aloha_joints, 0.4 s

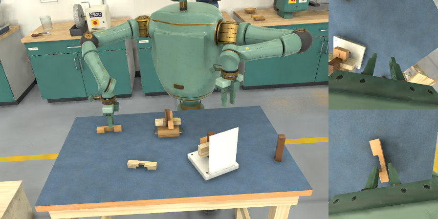R joints 95 35 -115 94 -119 77 -82, 497 -204 39, 4 -5 -100, -85 -53 -1, 25. L joints 117 80 -114 138 121 -103 -31, 322 322 180, 0 1 -100, -86 50 0, 34. Torso joints 339. Base. Camera 1356 612 785, -74 -44 -51, -48 88 -6
[2.037, 1.399, -1.985, 2.409, 2.109, -1.794, -0.539, 0.31, 1.654, 0.614, -2.013, 1.632, -2.082, 1.343, -1.432, 0.23, 0.339, 0.000, 0.000, 0.000]

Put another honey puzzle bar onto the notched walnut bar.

[2.037, 1.399, -1.985, 2.408, 2.109, -1.794, -0.540, 0.31, 1.630, 0.604, -2.015, 1.617, -2.093, 1.323, -1.419, 0.23, 0.339, 0.000, 0.000, 0.000]
